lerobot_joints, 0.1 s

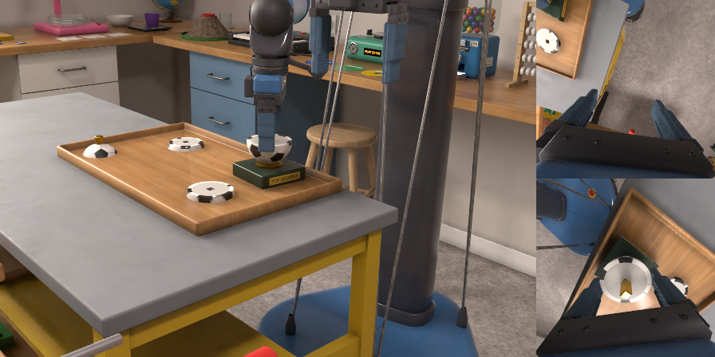R joints -27 -3 93 0 -90 87, 381 -60 86, 0 0 -100, 86 51 0, 83. L joints 1 26 89 0 -115 -1, 577 223 275, 0 0 -100, 0 100 0, 94. Torso joints 805. Base. Camera 1324 651 426, -75 -57 -34, -61 79 1
{"right_j1.pos": -27.4, "right_j2.pos": -2.5, "right_j3.pos": 92.7, "right_j4.pos": -0.2, "right_j5.pos": -90.2, "right_j6.pos": 87.1, "right_grip.pos": 88, "left_j1.pos": 0.8, "left_j2.pos": 26.0, "left_j3.pos": 88.7, "left_j4.pos": 0.0, "left_j5.pos": -114.8, "left_j6.pos": -0.8, "left_grip.pos": 100, "t1.pos": 805.3, "forward.pos": 0.0, "left.pos": 0.0, "turn_left.pos": 0.0}

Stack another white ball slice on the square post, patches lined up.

{"right_j1.pos": -27.4, "right_j2.pos": -2.5, "right_j3.pos": 92.6, "right_j4.pos": -0.1, "right_j5.pos": -90.3, "right_j6.pos": 87.1, "right_grip.pos": 100, "left_j1.pos": 0.8, "left_j2.pos": 26.0, "left_j3.pos": 88.7, "left_j4.pos": 0.0, "left_j5.pos": -114.8, "left_j6.pos": -0.8, "left_grip.pos": 100, "t1.pos": 805.2, "forward.pos": -0.1, "left.pos": -0.1, "turn_left.pos": 0.0}
